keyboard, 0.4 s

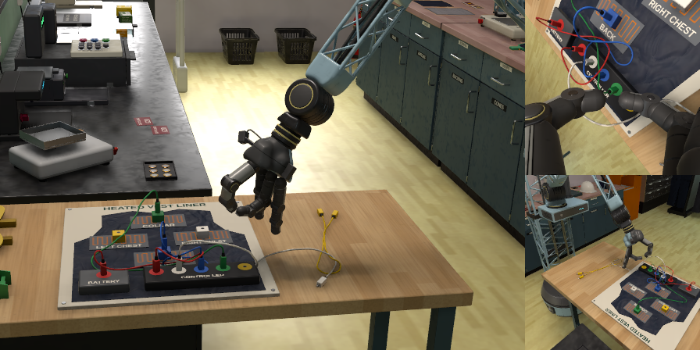R -34 703 1590, -54 82 -22, 55 53 64, 15, tips 0 -20 158, 30 123 159, 0 18 160, -30 121 160. Base. Camera 1701, 1 36 93, 100 -4 0

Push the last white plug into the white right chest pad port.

> d56 r4 s16 k16 e19 l15 x1 ring 0 -2 1
